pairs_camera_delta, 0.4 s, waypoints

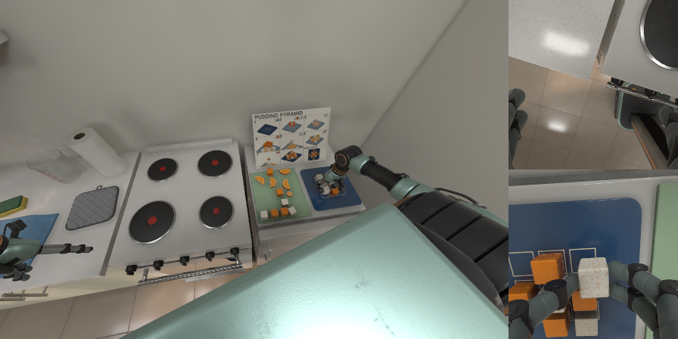R 349 90 817, 0 59 81, -99 12 -9, 26, tips 0 -21 145, 12 22 146, -12 22 146. L -567 261 485, 0 59 81, 91 -33 24, 126, tips 0 75 145, 12 -74 147, -12 -74 147. Base. Head -24 54. Camera 791, 0 -59 -81

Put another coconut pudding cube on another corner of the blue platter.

R: position x=-1 y=+17 z=+24 rotation rx=+0.0 ry=+0.0 rz=+0.1 grip=-14 thumb thumb_x=+0 thumb_y=+2 thumb_z=-1 index index_x=+0 index_y=-2 index_z=+0 middle middle_x=+0 middle_y=-1 middle_z=+0 | L: position x=-1 y=+0 z=+0 | base forward=+0 left=+1 turn_left=+0.0
